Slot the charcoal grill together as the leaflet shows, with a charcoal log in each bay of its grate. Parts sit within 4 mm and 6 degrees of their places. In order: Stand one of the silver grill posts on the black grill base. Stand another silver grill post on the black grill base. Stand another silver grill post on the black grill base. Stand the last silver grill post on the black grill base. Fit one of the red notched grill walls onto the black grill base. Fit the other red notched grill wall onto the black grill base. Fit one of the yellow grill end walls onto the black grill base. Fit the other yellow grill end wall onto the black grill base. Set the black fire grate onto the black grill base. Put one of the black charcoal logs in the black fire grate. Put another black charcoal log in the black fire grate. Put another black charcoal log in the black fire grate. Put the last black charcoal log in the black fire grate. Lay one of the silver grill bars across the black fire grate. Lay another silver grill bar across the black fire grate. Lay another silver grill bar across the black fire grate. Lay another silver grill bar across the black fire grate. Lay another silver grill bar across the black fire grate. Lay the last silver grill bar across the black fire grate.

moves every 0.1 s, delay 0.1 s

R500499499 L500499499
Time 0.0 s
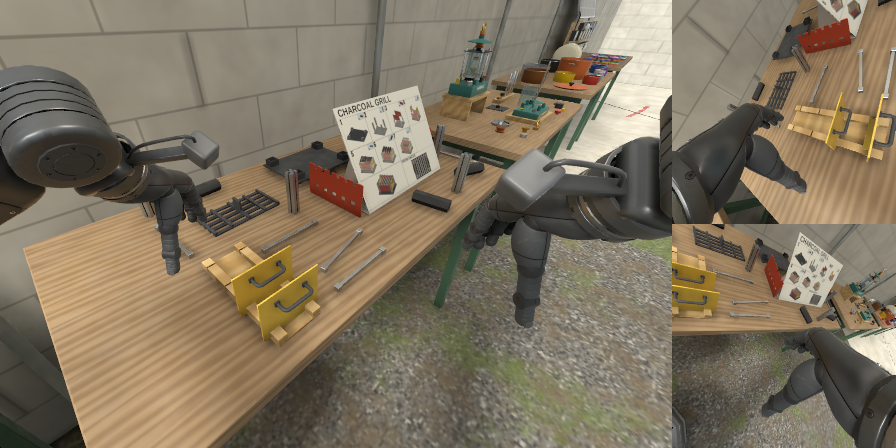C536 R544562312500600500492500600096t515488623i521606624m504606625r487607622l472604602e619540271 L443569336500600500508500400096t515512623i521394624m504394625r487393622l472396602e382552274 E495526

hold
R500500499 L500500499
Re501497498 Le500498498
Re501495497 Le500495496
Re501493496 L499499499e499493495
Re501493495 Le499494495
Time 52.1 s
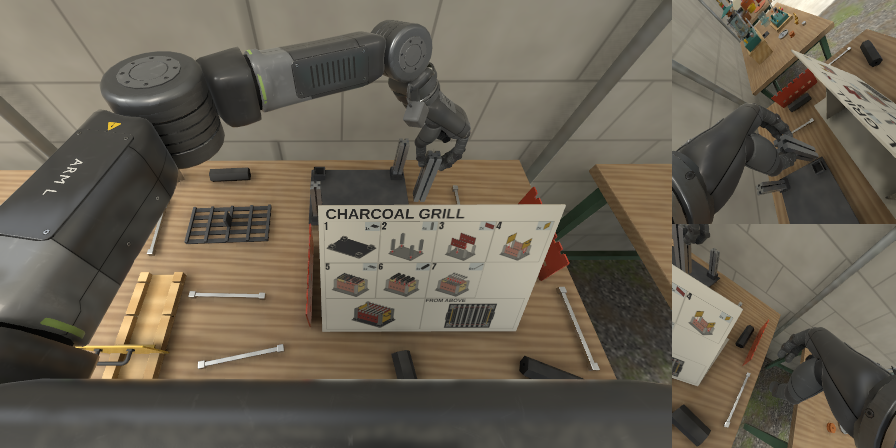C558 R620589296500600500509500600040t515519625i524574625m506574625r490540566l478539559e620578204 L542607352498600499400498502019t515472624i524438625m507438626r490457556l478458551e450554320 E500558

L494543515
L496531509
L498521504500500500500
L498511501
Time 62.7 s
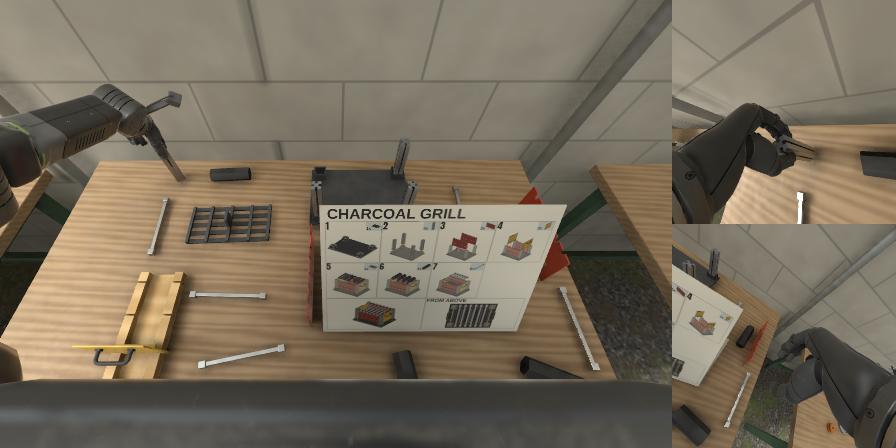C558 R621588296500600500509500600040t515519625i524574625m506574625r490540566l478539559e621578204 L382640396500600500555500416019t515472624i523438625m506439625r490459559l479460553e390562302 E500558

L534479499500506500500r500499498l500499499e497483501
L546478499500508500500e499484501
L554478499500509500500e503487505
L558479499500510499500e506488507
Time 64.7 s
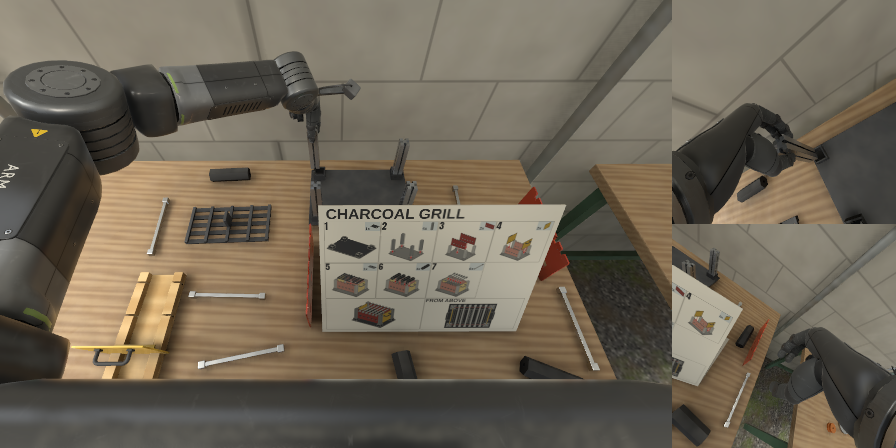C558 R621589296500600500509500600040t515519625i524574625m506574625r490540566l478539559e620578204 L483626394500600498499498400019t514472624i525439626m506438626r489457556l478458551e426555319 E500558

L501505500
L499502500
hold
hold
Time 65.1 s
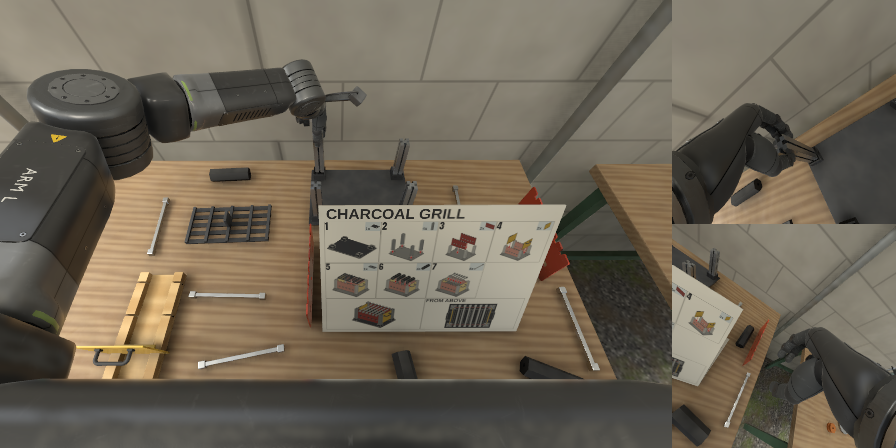C558 R620589296500600500509500600040t515519625i524574625m506574625r490540566l478539559e620578204 L485628394500600498498498400019t514472624i525439626m506438626r489457556l478458551e428557319 E500558

hold
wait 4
L498498499t502483495i498508497m500509496e501496501
hold
hold
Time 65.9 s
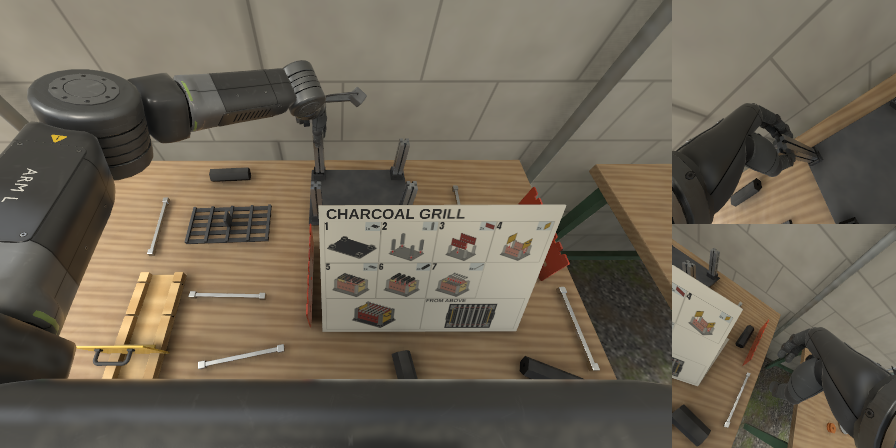C558 R621589296500600500509500600040t515519625i524574625m506574625r490540566l478539559e620578204 L485629394500600498498498400019t514472624i524439626m506438626r489457556l478458551e428557319 E500558

hold
hold
L498498499501499500500
L498500499502499500500
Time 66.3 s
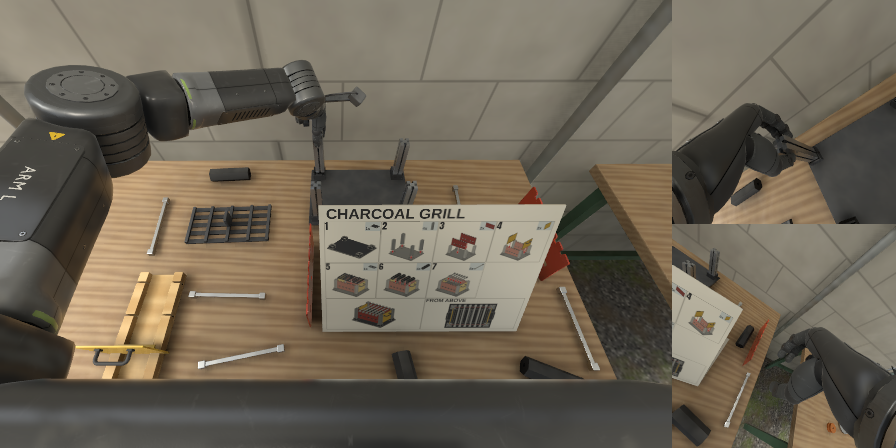C558 R621588296500600500509500600040t515519625i524574625m506574625r490540566l478539559e620578204 L485628394500600498498498400019t514472624i524438625m506438626r489457556l478458551e428556319 E500558

L498502499502499500500
L498506499
L499510499
L499513499
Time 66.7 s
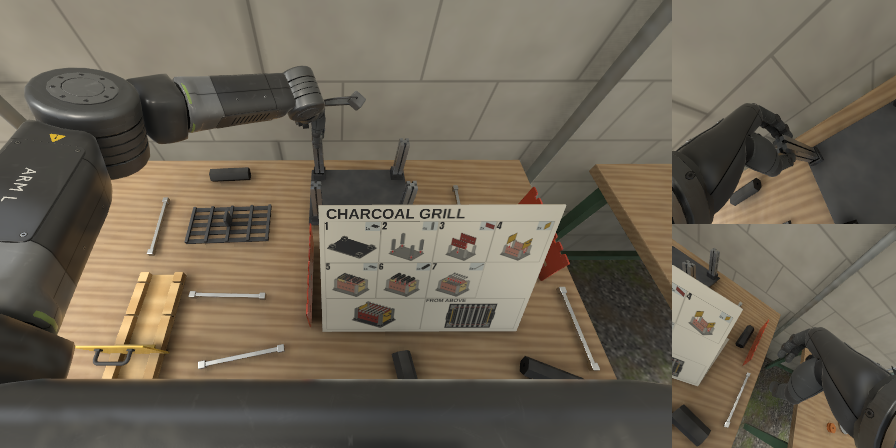C558 R621588296500600500509500600040t515519625i524574625m506574625r490540566l478539559e620578204 L485630394500600500500500400019t514472624i524438625m506438626r489457556l478458551e427557319 E500558

L499514499
L499510500t503483495
L499506500
hold
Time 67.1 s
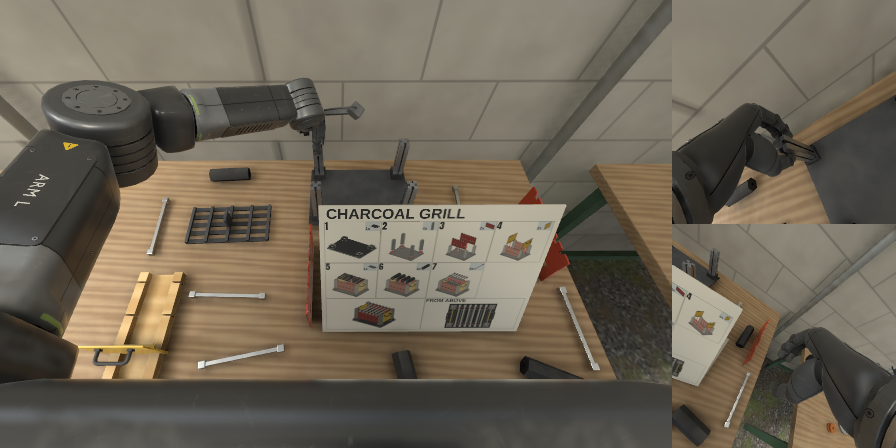C558 R621588296500600500509500600040t515519625i524574625m506574625r490540566l478539559e620578204 L485635394500600500500500400019t515472624i524438625m506438626r489457556l478458551e429560319 E500558

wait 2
Lt501491498i499504499m500505498
L499497500t499500500i500501500m500501500
L499494500t500501500i500499500m500499500
L499491499t500501500i500498500m500498500
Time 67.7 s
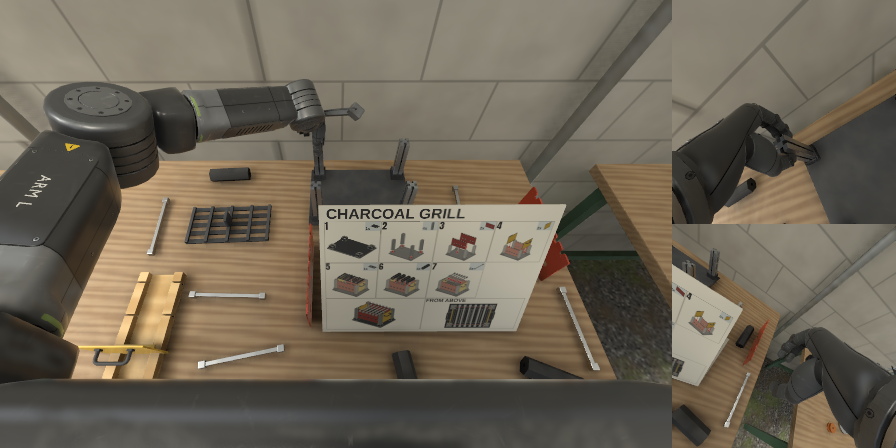C558 R621588296500600500509500600040t515519625i524574625m506574625r490540566l478539559e620578204 L485635394500600500499500400021t515474625i524438626m506438626r489457556l478458551e429561319 E500558

L499482498t500501500i500497500m500497500
L499473497500501499500t500502500i500497500m500497500e493481501
L498470492501504499500t500506500i500492500m500491500r500502503l501502502e486479500
L497473486500508498500t500504500r501503504l500501503
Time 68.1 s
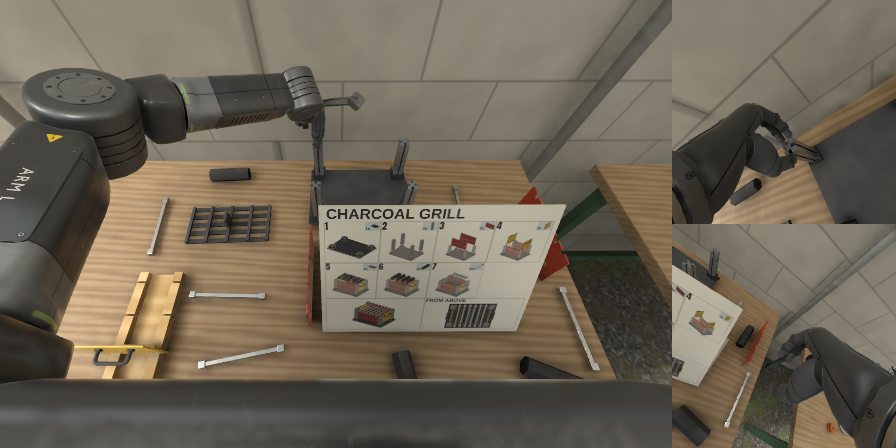C558 R621589296500600500509500600040t515519625i524574625m506574625r490540566l478539559e620578204 L485628394501600500499500400026t515476625i524434626m506434626r489457556l478458551e427557319 E500558

L496483478499513498500r500502507l501502505
L496489474499517497500l500500504
L496497469499520497500r500500504l500500502
L495498468499521496500l500500502
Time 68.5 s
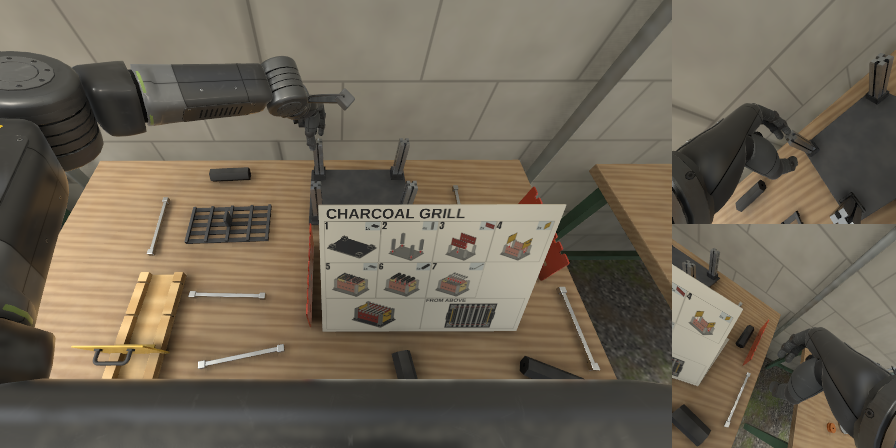C558 R621588296500600500509500600040t515519625i524574625m506574625r490540566l478539559e620578204 L484622385503600499480500402036t515479625i524428626m506427626r490460563l478460557e416551317 E500558

L495499467499521496500r500500502e470496488
L495500467498520496500r500500502
L496500468498520497500l500500501
L496500468498521497500
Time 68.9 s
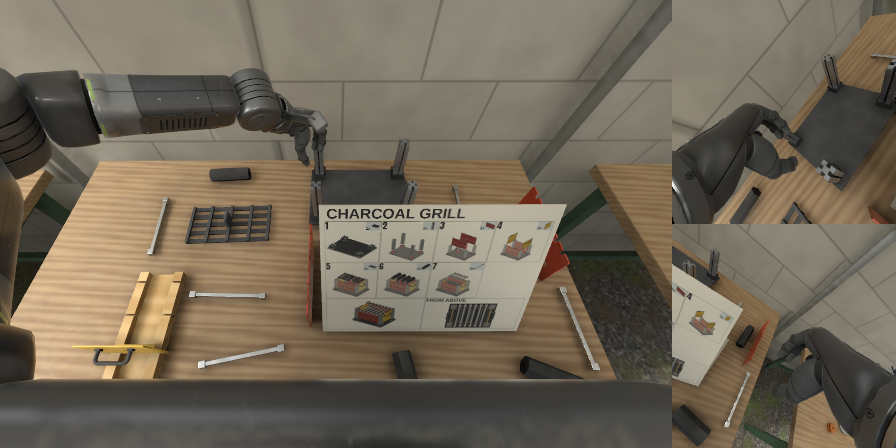C558 R621588296500600500509500600040t515519625i524574625m506574625r490540566l478539559e620578204 L483621372508600497453501411037t515479625i524428626m506427626r490460566l478460558e404550313 E500558

L495500468497521497500
L495500468497521497500
L496501468497521497500l501501501
L496503469497520497500
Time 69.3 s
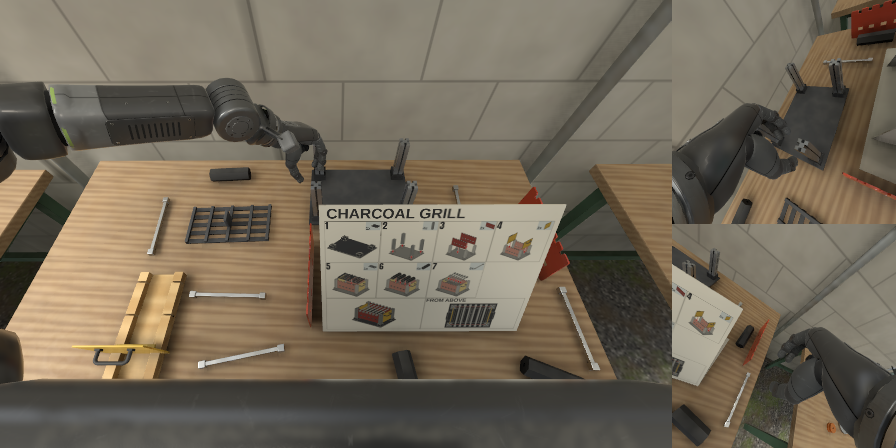C558 R621588296500600500509500600040t515519625i524574625m506574625r490540566l478539559e620578204 L481622359510599491431500428037t515479625i524428626m506427626r490460566l478460559e396550308 E500558

L496506469497521497500e489507492
L496508470497521498500e490511492
L496511471496521498500e492514493
L496512471496521499500
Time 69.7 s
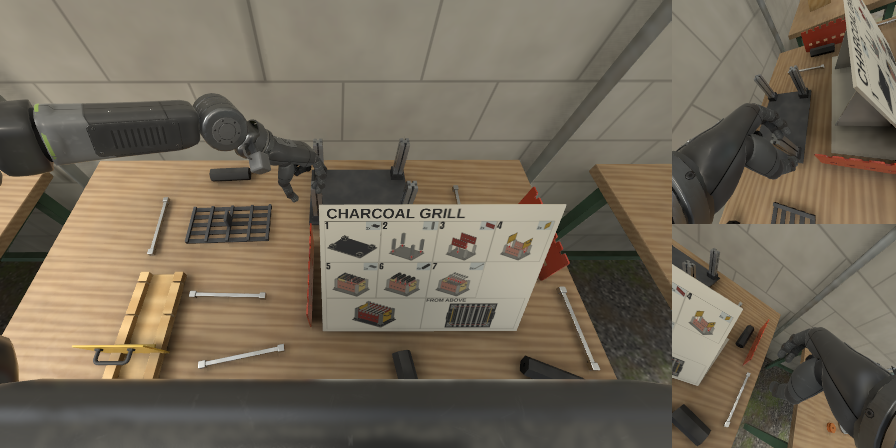C558 R621588296500600500509500600040t515519625i524574625m506574625r490540566l478539559e620578205 L480624347509598485413500450037t515479625i524428626m506427626r490460566l479461560e391553305 E500558

L496512471496521499500
L496512471497521499500
L497513471496520499500
L498513472496519499500
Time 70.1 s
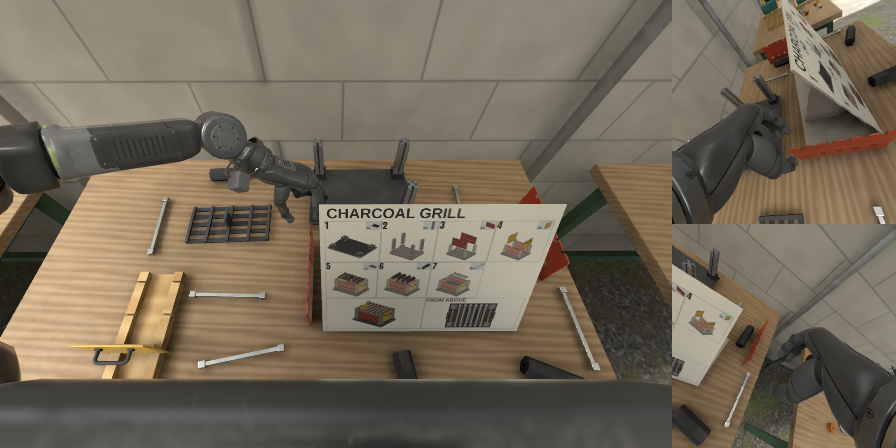C558 R621588296500600500509500600040t515519625i524574625m506574625r490540566l478539559e620578205 L479629335505597478403500476037t515479625i524428626m506427626r490460566l479461560e390560303 E500558

L502513475497516499500
L505512480498513499500
L508510485499508500500
L508508491499504500500
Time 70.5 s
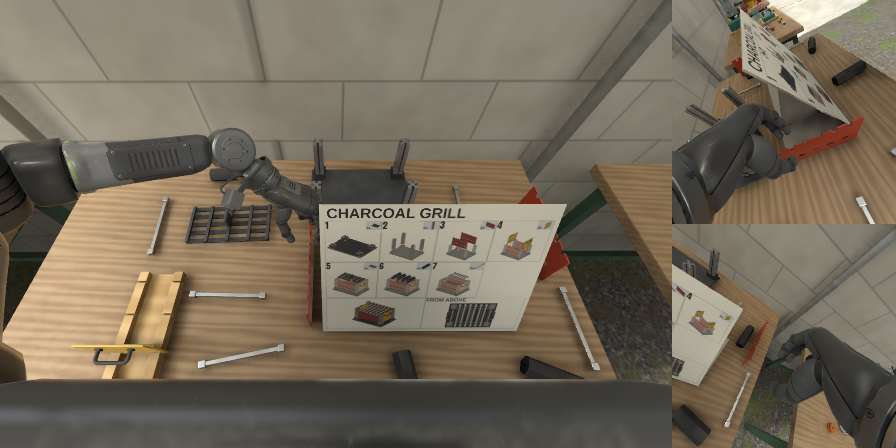C558 R621588296500600500509500600040t515519625i524574625m506574625r490540566l478539559e620578205 L480634325501596473400500497037t515479625i524428626m506427626r490460566l479461560e391565303 E500558

L506505495e506500504
L503503498
hold
hold
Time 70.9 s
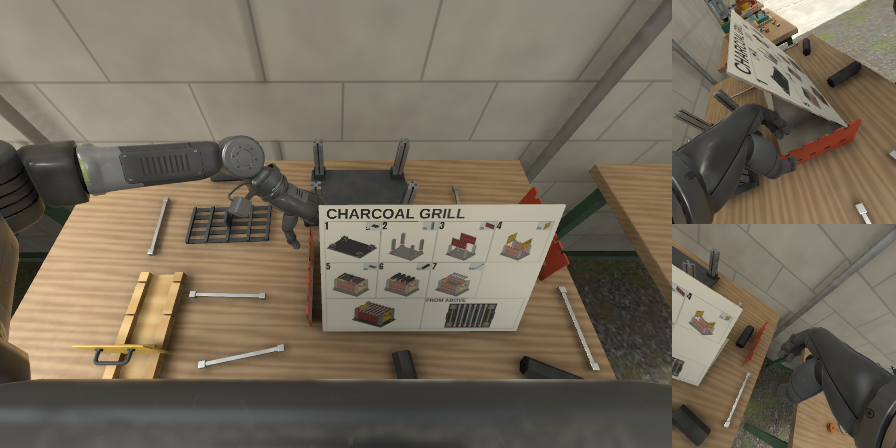C558 R621589296500600500509500600040t515519625i524574625m506574625r490540566l478539559e620578204 L482636323500596473400500499037t515479625i524428626m506427626r490460566l479461560e393566304 E500558

hold
hold
hold
L499500501
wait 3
L499504498t500494500i500507500m500507500
L499509494t500488500i500511500m500512500
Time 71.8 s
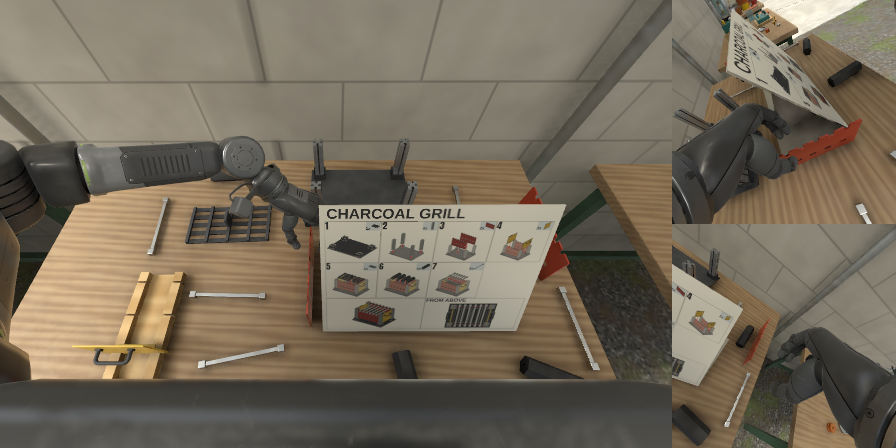C558 R621589296500600500509500600040t515519625i524574625m506574625r490540566l478539559e620578204 L482636324501596473400500499036t515479625i524428626m506427626r490460566l479461560e394566304 E500558

L498516490t500495499i499503499m500503499
L497520487t500499499i500503499m500502499
L497520487t500497500i500503500m500503500
L498518488t501495499i500504500m500505499r500500499
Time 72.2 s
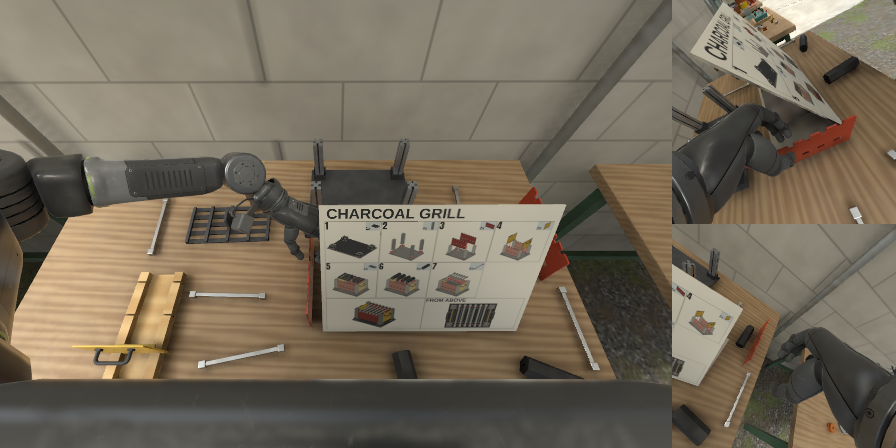C558 R621589296500600500509500600040t515519625i524574625m506574625r490540566l478539559e620578204 L482643319501596473400500499022t515472624i524435625m506434625r490460566l479461560e393569303 E500558

L499512492t500500501i500501500m500501500r500500501
L499507496t500498500i500501500m500502500r500500501
Lt500496499i500503499m500503499r500500499l500500499
L499500500t500498500i500501500m500502500r500500499l500499500
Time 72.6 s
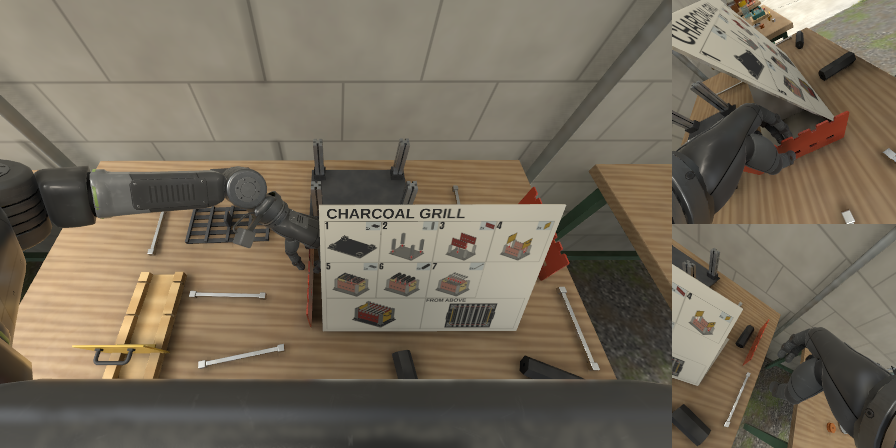C558 R621589296500600500509500600040t515519625i524574625m506574625r490540566l478539559e620578205 L482647317500596473400500499016t515469624i524438625m506438625r490460567l479461560e393572302 E500558

Lt500497499i500501499m500501499l500499500
Lt501492498i499503499m500503499r500500498l500500498
Lt500499500i500499500m499500500r500500501l500501500
Lt500502501i500499501m500500501r500500501
Lt499501501i500501501m500502501
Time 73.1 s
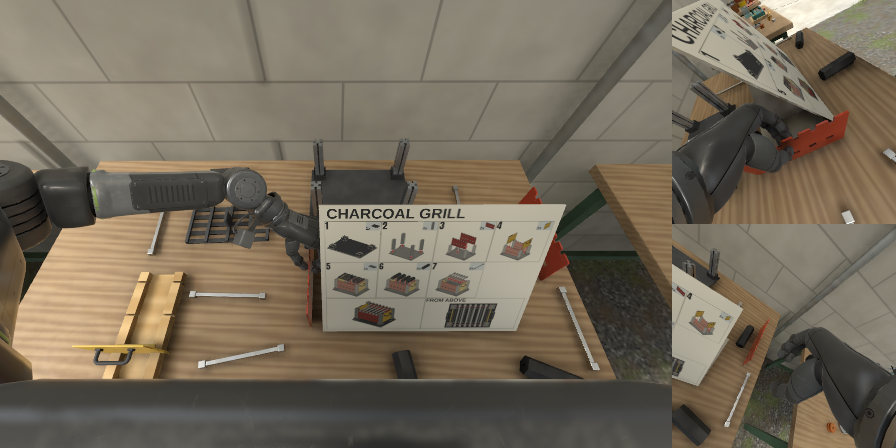C558 R621589296500600500509500600040t515519625i524574625m506574625r490540566l478539559e620578205 L482647316501596473400500499006t516462623i523441624m506442624r490460565l478461558e393572302 E500558

L498499501t500498501i500503501m500503501
Li500504500m500504500
Lt500497500i500505500m500505500
Lt500496500i500505500m500505500
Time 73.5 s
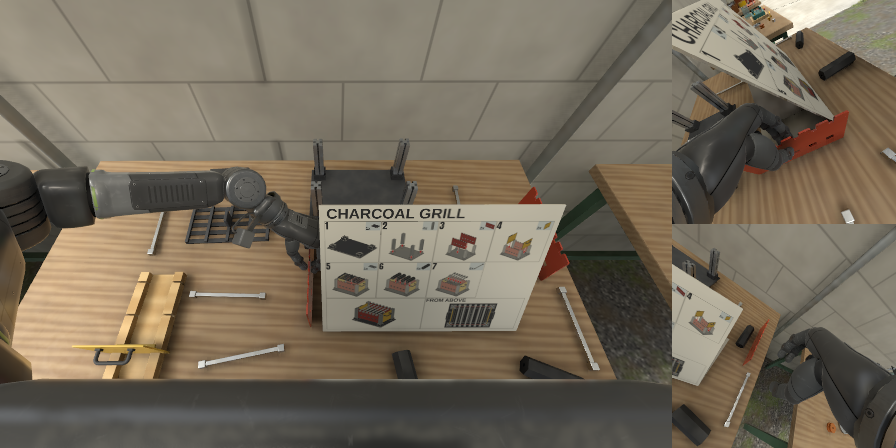C558 R621589296500600500509500600040t515519625i524574625m506574625r490540566l478539559e620578204 L481647317501596473400500499005t515463624i523442626m506443625r490460566l478461559e393572302 E500558

Lt500496500i500505500m500505500
Lt500497499i500501499m500502499
Lt501489496i499504498m500505497r500500498l501499498
Lt502482492i498507496m499507495r500500497
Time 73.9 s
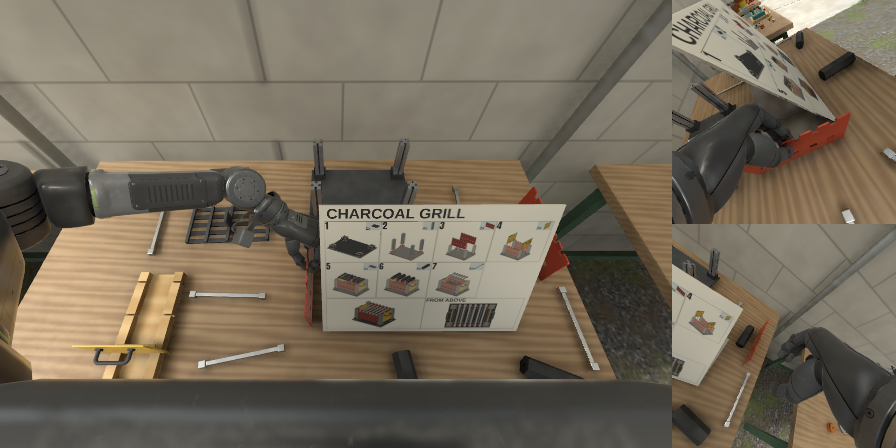C558 R621589296500600500509500600040t515519625i524574625m506574625r490540566l478539559e620578205 L482647317501596473400500499000t515462625i524447626m506447626r490460566l478461559e393572302 E500558

Lt502481492i498508497m499509495l501499497
Li498509497m499510495r500500497
Lt502482493r500500497l500500498
L499498501r500500497l500500498
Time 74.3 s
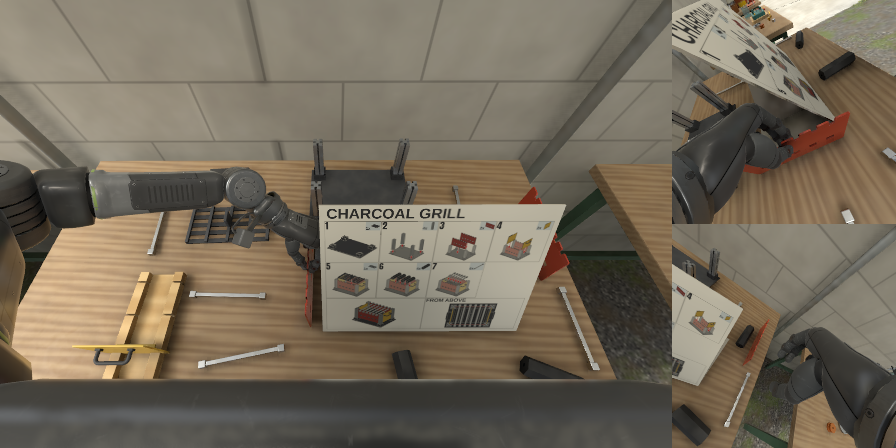C558 R621589296500600500509500600040t515519625i524574625m506574625r490540566l478539559e620578205 L481647317501596473400500499000t515460624i523447625m507447625r490460562l479460556e393572302 E500558

L496494503r500500497l500500498
L492489507500499501500
L487480514500496500500r500499497l500499498e491486498
L483472521500494500500e488482496
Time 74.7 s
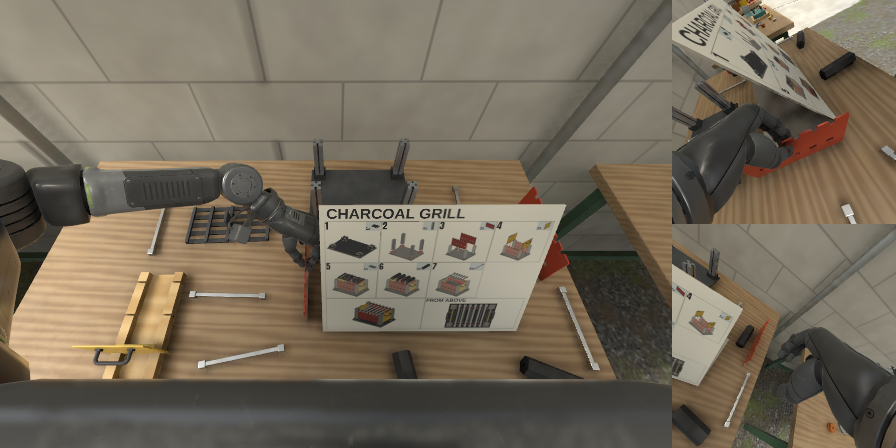C558 R621589296500600500509500600040t515519625i524574625m506574625r490540566l478539559e620578204 L480645318500596473400500498000t515460624i523447625m507447625r490460559l479460554e392571301 E500558

L481465530500490500500e487480495
L481461537500486500500r500499498l500499498e489479496
L481459542500484500500e491479497
L482458544499483501500e494479499
